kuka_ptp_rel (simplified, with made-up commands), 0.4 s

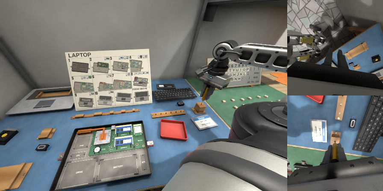R joints 73 116 -76 113 -83 88 -85, 225 -530 105, -3 1 -100, 99 -14 -3, 16. L joints 133 78 -109 133 -68 101 155, 289 289 196, 0 0 -100, 99 16 0, 16. Torso joints 301. Base. Head -39 39. Camera 107 -54 423, 60 -49 -63, -63 -78 0

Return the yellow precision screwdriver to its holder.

R: PTP_REL {A1 2.60, A2 -0.60, A3 5.42, A4 -0.67, A5 1.78, A6 7.67, A7 0.33}
R: GRIP(0.0)
L: PTP_REL {A1 -0.07, A2 0.02, A3 -0.05, A4 0.02, A5 -0.09, A6 -0.07, A7 -0.01}
